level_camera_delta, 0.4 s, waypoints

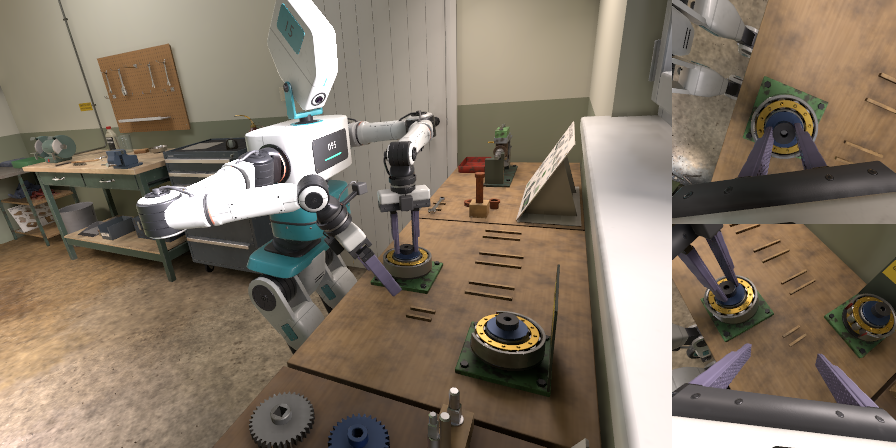R 50 446 789, 47 87 17, 33 0 -94, 119. L 137 476 981, 0 100 0, 100 0 3, 39. Base. Camera 1363, -4 36 93, 99 12 0

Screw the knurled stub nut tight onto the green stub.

R500500500 L500500500500502500517 B500500500
